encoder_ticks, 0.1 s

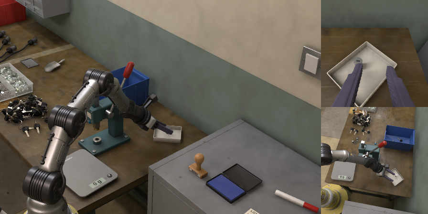R joints 18 46 27 71 -106 25 -49, 603 -301 57, 48 -59 -65, -79 -62 -1, 38. Camera -973 -364 1186, 84 5 -55, 8 -100 3
2254,2568,2351,2853,844,2338,1495,38

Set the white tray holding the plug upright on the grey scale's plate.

2258,2602,2261,2896,1017,2326,1347,31
